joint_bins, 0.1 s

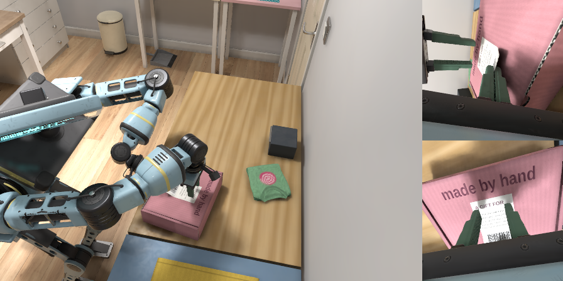R joints 137 -3 -92 52 -79 94 65, 611 34 888, 1 1 -100, -16 -99 -1, 40. L joints 140 23 -112 134 -156 89 23, 523 45 869, 90 -15 -42, -41 7 -91, 0. Torso joints 265. Base. Camera 769 -618 1813, -11 69 -71, 98 20 4

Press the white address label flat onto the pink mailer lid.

127 128 127 129 127 127 128 93 128 128 128 128 128 128 128 8 128 128 128 128
